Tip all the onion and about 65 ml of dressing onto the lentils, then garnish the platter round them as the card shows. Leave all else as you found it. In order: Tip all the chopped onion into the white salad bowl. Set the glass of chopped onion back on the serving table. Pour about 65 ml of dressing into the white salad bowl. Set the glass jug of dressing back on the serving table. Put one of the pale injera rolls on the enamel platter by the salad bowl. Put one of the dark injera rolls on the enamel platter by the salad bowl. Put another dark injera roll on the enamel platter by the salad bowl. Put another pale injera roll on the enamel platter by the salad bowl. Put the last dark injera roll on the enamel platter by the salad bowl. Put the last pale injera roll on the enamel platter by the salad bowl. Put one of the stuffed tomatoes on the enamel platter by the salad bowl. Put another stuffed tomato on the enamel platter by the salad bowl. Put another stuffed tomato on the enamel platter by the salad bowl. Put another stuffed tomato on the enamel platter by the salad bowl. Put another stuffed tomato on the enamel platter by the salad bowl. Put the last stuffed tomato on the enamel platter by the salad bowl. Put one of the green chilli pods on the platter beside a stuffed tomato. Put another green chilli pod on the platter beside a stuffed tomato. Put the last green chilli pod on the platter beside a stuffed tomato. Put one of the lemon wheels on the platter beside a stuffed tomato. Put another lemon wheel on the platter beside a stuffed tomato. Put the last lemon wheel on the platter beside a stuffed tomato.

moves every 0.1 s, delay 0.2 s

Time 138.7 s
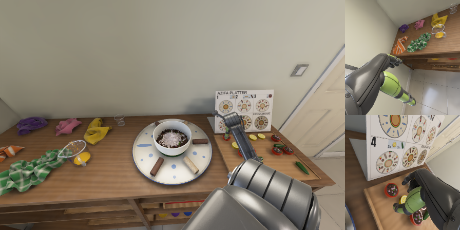C537 R591633372503600503582495557037t515511624i515582625m507543574r490540566l478539559e583616288 L370536205500600499565499424096t515512623i521394624m504394625r487393622l472396602e410532131 E460537

R530498502499519501500
R530499502499519501500
R530499502500518501500
R529499502500518501500e504489514
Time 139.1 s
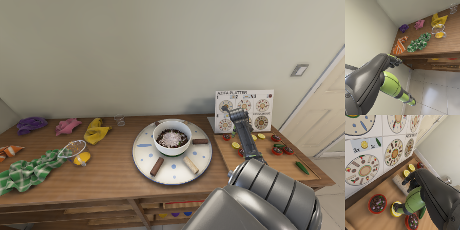C537 R605633373501600501595498531037t515511624i515582625m507543574r490540566l478539559e582613295 L370536205500600499565499424096t515512623i521394624m504394625r487393622l472396602e410532131 E460537

R524502501499515501500
R515509501499509500500
R507510501500504500500
R502505500
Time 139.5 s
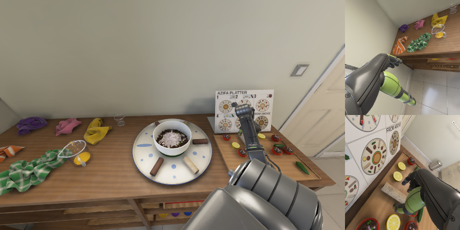C537 R616635374499600500600501507037t515511624i515582625m507543574r490540566l478539559e583610299 L370535205500600499565499424096t515512623i521394624m504394625r487393622l472396602e410532131 E460537

hold
R499499500500500499500
hold
hold
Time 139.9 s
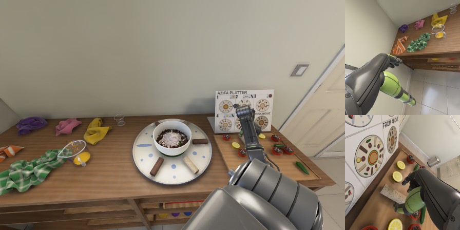C537 R617636374500600500600500506037t515511624i515582625m507543574r490540566l478539559e582610299 L370536205500600499565499424096t515512623i521394624m504394625r487393622l472396602e410532131 E460537

R500508498t500505500i500495500
R499516496
R499520496t500505500i500495500
R499518498t500504500i500495500
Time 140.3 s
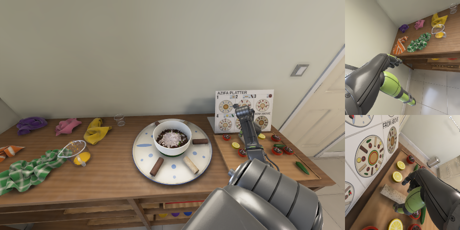C537 R617638373500600500600500506034t515513624i515580625m507543574r490540566l478539559e582612298 L370536205500600499565499424096t515512623i521394624m504394625r487393622l472396602e410532131 E460537

R500511499t500504500i500495500
Ri500495500
Rt500504500i500495500
R499499500t500504500i500495500
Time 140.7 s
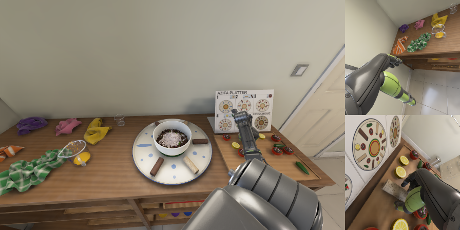C537 R617645372500600500600500506025t515518624i515574625m507543574r490540566l478539559e581613297 L370536205500600499565499424096t515512623i521394624m504394625r487393622l472396602e410532131 E460537

Rt500504500i500495500
Rt500504500i500495500
Rt500499500i500499500
R500498500t500504499i500496499m500500499r500500499l501500499
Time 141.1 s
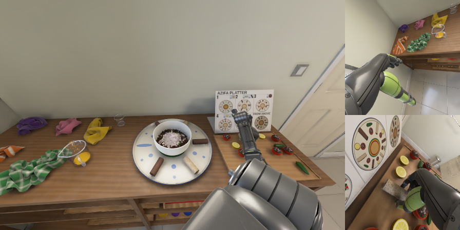C537 R617645372500600500600500506019t515522624i515568626m507543574r490540566l478539559e581613297 L370536205500600499565499424096t515512623i521394624m504394625r487393622l472396602e410532131 E460537

R500489500m500500497r500500497l501500498
R498479501t500506499i500495499l501500497
R489468502503497499500m500500497r500500497
R477462504505494497500m500500497r500501498l500501498
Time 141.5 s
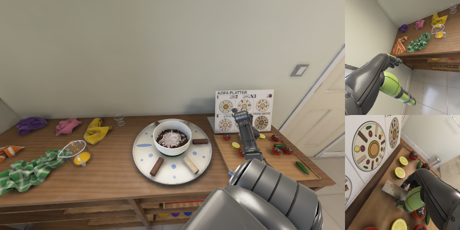C537 R617641372500600500600500506018t515522624i515567625m507543571r490540564l479539557e581612297 L370535205500600499565499424096t515512623i521394624m504394625r487393622l472396602e410532131 E460537

R465465506507491496500i501496499r500501498e499502497
R456472508510489495500e496505495
R452476508511488495500e494507495
R452477508510488495500e493506498
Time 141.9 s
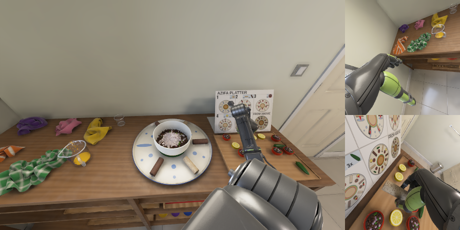C537 R601625376506599514598491520017t515523624i515567625m507543569r490541561l479540555e581614296 L370536205500600499565499424096t515512623i521394624m504394625r487393622l472396602e410532131 E460537

R451478508510488495500e493505501
R450480507509487496500e493504502
R450483506508487496500e493503503
R449486505507486497500e493502505
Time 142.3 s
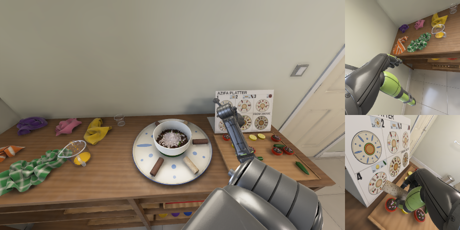C537 R583617379509596528592481533016t515523624i515566625m507543569r490541561l479540555e578616296 L370536205500600499565499424096t515512623i521394624m504394625r487393622l472396602e410532131 E460537

R448488503506486498500e492502507
R448490502504486498500e490501509
R448492501503486498500e489501509
R448494500503486499500e487501510
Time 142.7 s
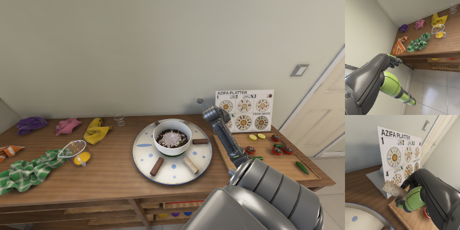C537 R560612381507592538583474549016t515523624i515566625m507543569r490541561l479540555e574616299 L370536205500600499565499424096t515512623i521394624m504394625r487393622l472396602e410532131 E460537

R448496499502486500500e486502510
R448498499501485500500e484502511
R448499498500485500500e482502511
R448499497500486500500e479502511
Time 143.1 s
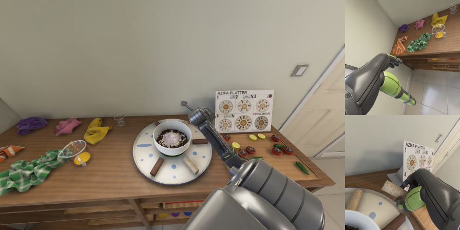C537 R535610381499591541568470567016t515523624i515566625m507543569r490541561l479540555e568617304 L370536205500600499565499424096t515512623i521394624m504394625r487393622l472396602e410532131 E460537

R448499497499486499500e477501512
R448500497498485499500e476501512
R448500496498485499500e474500512
R448500495497486499500e472499511
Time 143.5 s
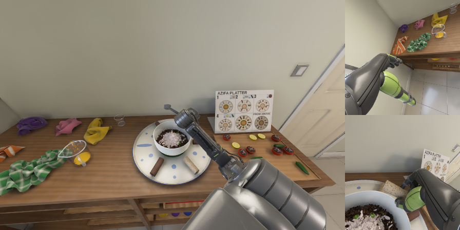C537 R512610379492592539552471580016t515523624i515566625m507543569r490541561l479540555e558617309 L371536205500600499565499424096t515512623i521394624m504394625r487393622l472396602e410532131 E460537

R448500493496486498500e470498511
R448500492495486497500t501503500e468497511
R449501491494486497500e466496511
R449501490492486497500
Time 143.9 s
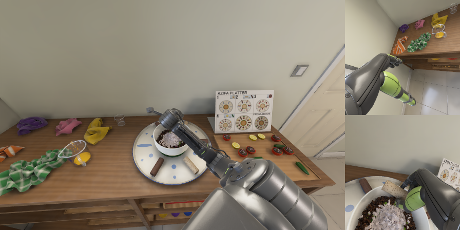C537 R491611376489594532536473589016t515524624i515566625m507543569r490541561l479540555e545616314 L371536205500600499565499424096t515512623i521394624m504394625r487393622l472396602e410532131 E460537

R449501489491486495500
R450501488490486494500
R452503486489486494500
R454506486489487494500
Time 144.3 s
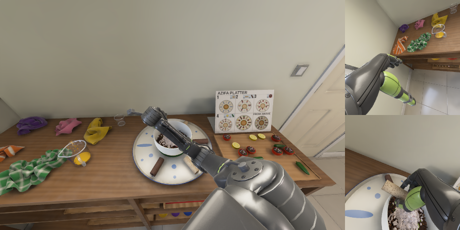C537 R469611371492598517515484598016t515523624i515566625m507543569r490541561l479540555e529613318 L371536205500600499565499424096t515512623i521394624m504394625r487393622l472396602e410532131 E460537

R461519488490489494500
R471533490492490495500
R488545494495494498500e503510490
R502549497498497500500
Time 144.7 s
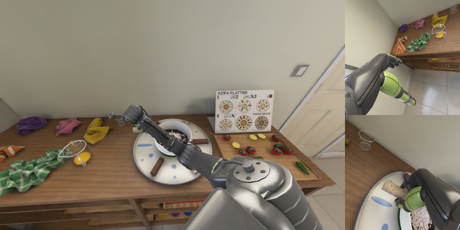C537 R451622365500600501495499600016t515523624i515566625m507543569r490541561l479540555e516610317 L371536205500600499565499424096t515512623i521394624m504394625r487393622l472396602e411532131 E460537

R509546500
R508538500
R505529500
R503520500
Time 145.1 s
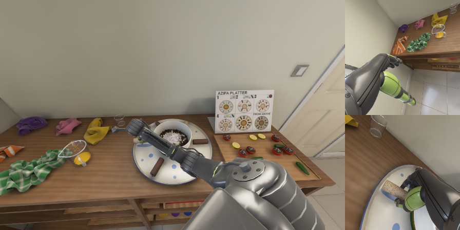C537 R453639364500600500494500600016t515523624i515566625m507543569r490541561l479540555e522617312 L371536205500600499565499424096t515512623i521394624m504394625r487393622l472396602e410532131 E460537

R501510500
R502503500
hold
hold
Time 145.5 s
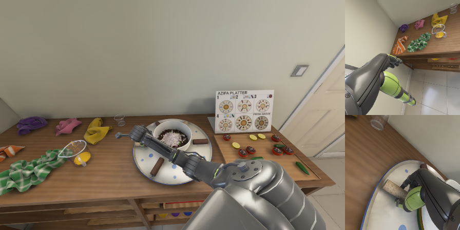C537 R453645365500600500494500600016t515523624i515566625m507543569r490541561l479540555e523618310 L371536205500600499565499424096t515512623i521394624m504394625r487393622l472396602e411532131 E460537

hold
R501499500
hold
R502499500
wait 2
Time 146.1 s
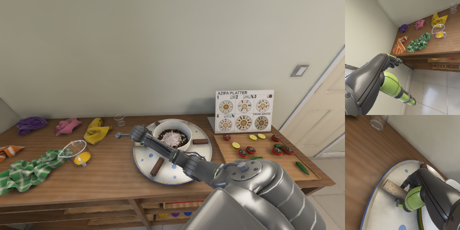C537 R453645365500600500494500600016t515523624i515566625m507543569r490541561l479540555e523618310 L371536205500600499565499424096t515512623i521394624m504394625r487393622l472396602e411532131 E460537

hold
Rt500502500i500498500
Rt500499500i500499500
Rt500498500i500502500
Rt500496500i500504500
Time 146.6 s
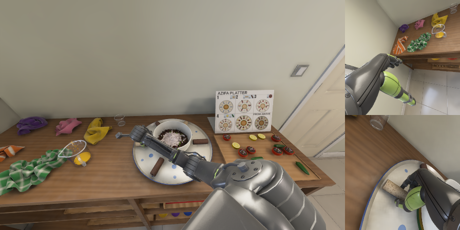C537 R454645365500600500494500600017t515523624i515567625m507543569r490541561l479540555e524618310 L371536205500600499565499424096t515512623i521394624m504394625r487393622l472396602e411532131 E460537

Rt500490500i500513500m500500501r500500501l500500501
Rt500480500i500523500m500500502r500500502l500500502
Rt500483500m500500504
Rm499500504r500500502l500500502
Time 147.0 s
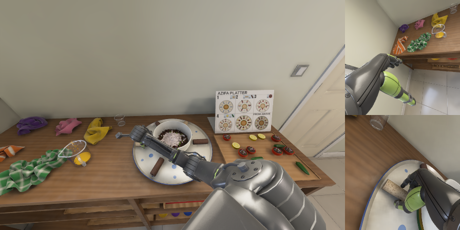C537 R454645365500600500494500600040t515509625i515584626m507543570r490541563l478540557e524618310 L371536205500600499565499424096t515512623i521394624m504394625r487393622l472396602e411532131 E460537

Rr500500502
Rm500500502r500500502
R501493499l500499501
R500484499r500499501
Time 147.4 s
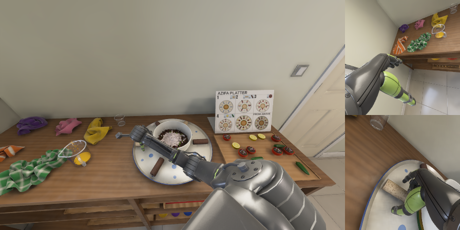C537 R454645365500600500494500600050t515502624i515591625m506543574r490541565l478540558e524618310 L371536205500600499565499424096t515512623i521394624m504394625r487393622l472396602e411532131 E460537

R498471500
R494458500l501500501
R498451501500499500500
R508451503500497499500e496483518
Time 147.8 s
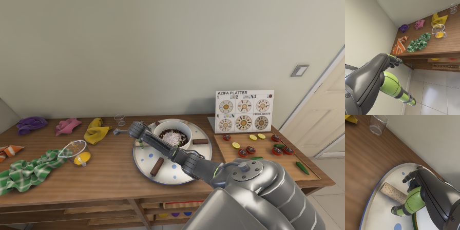C537 R452631364499600500494500600050t515502624i515591625m507543574r490540566l479539559e520615313 L371536205500600499565499424096t515512623i521394624m504394625r487393622l472396602e410532131 E460537

R525461506500495498500e513487518
R542477509500492498500
R552490510500491498500
R555495510501491497500
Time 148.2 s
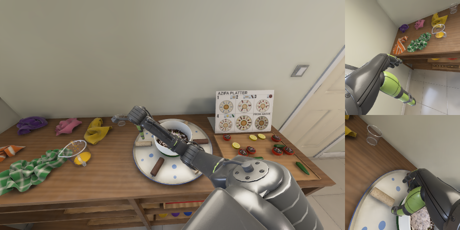C537 R465618367502600501485500599050t515502624i515591625m507543574r490540566l479539560e525611319 L371536205500600499565499424096t515512623i521394624m504394625r487393622l472396602e411532131 E460537

R555497508501490497500
R554498506500490497500
R554498505500490498500
R555498503501491498500
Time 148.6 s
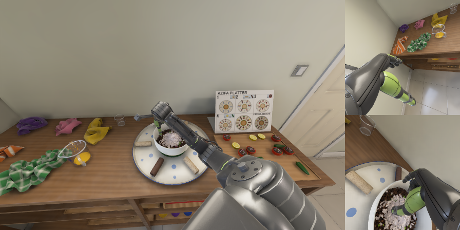C537 R484617370505600502472499596050t515502624i515591625m507543574r490540566l479539560e546611320 L371536205500600499565499424096t515512623i521394624m504394625r487393622l472396602e410532131 E460537

R556499502501491498500
R556499500501490497500
R555498499501490497500
R554498498501491498500
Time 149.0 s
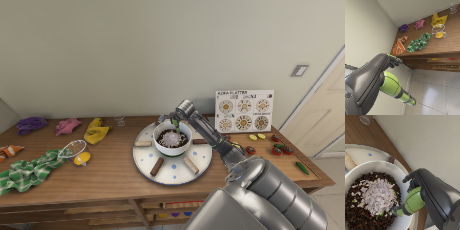C537 R508616372508600505459499591050t515502624i515591625m507543574r490540566l479539560e569609313 L370536205500600499565499424096t515512623i521394624m504394625r487393622l472396602e410532131 E460537

R554499497501491498500
R555500496501490497500
R555500496502490497500
R555500495502491498500
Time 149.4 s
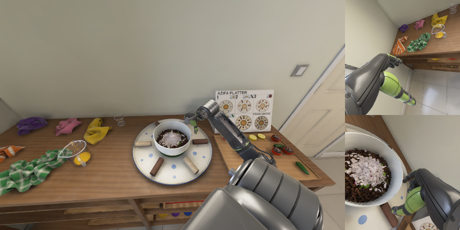C537 R531616371511599509446499584050t515502624i515591625m507543574r490540566l479539560e586606301 L370536205500600499565499424096t515512623i521394624m504394625r487393622l472396602e410532131 E460537

R554501495501491498500
R554503494501491497500
R554504493502490497500
R554506491502490497500e506503476
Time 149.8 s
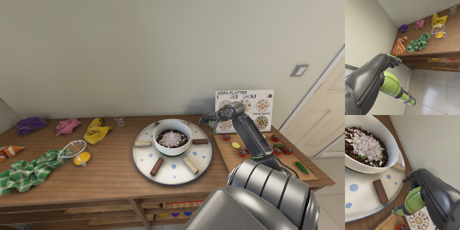C537 R555617368512598513435498576050t515502624i515591625m507543574r490540566l479539560e593607288 L370536205500600499565499424096t515512623i521394624m504394625r487393622l472396602e410532131 E460537

R553507490501490497500
R552509489501491497500
R551511488502491497500
R550514486502491498500
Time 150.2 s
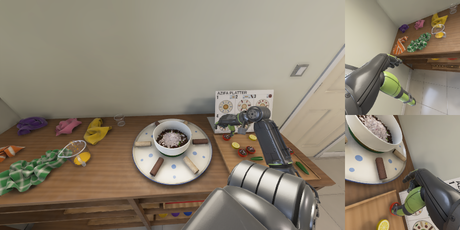C537 R581620364513598518423499564050t515502624i515591625m507543574r490540566l479539560e596607278 L370536205500600499565499424096t515512623i521394624m504394625r487393622l472396602e410532131 E460537

R549515484502490498500
R548517483502491498500
R547517484501491498500
R546517484501491498500
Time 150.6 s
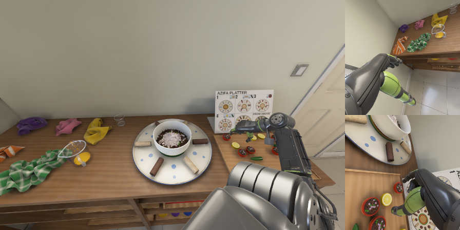C537 R599626358513597522416498554050t515502624i515591625m507543574r490540566l479539560e598606271 L370536205500600499565499424096t515512623i521394624m504394625r487393622l472396602e410532131 E460537

R536517487501493498500
R520518493501496498500
R508513498
R501506500
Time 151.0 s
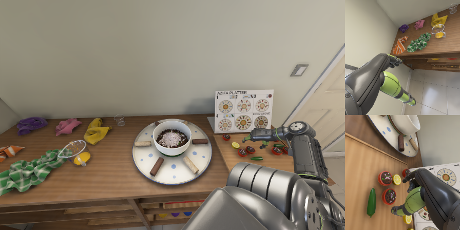C537 R614634352512596525411499546050t515502624i515591625m507543574r490540566l479539560e599604269 L370536205500600499565500424096t515512623i521394624m504394625r487393622l472396602e409532131 E460537

R499501500
hold
hold
hold
R499499501
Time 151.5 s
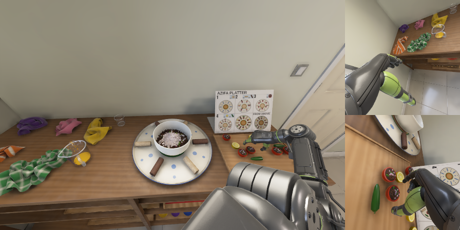C537 R615636352512596525411500545050t515502624i515591625m507543574r490540566l479539560e599605269 L370536205500600499565500424096t515512623i521394624m504394625r487393622l472396602e409532131 E460537

R497499501
hold
hold
hold
R500508501t500505500i500494500
